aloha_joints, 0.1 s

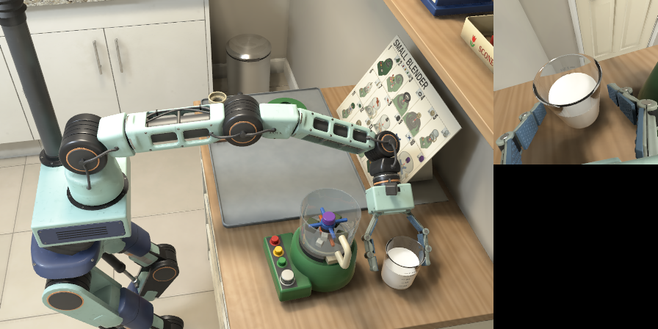R joints 4 77 -2 35 -56 75 105, 717 -294 45, -2 -83 -56, -100 2 1, 112. Torso joints 336. Base. Camera 246 -964 1080, 12 71 -70, 99 -16 0
[0.078, 1.340, -0.039, 0.609, -0.985, 1.305, 1.836, 0.81, 0.336, 0.000, 0.000, 0.000]

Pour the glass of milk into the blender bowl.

[0.079, 1.336, -0.040, 0.617, -0.986, 1.300, 1.839, 0.81, 0.336, 0.000, 0.000, 0.000]
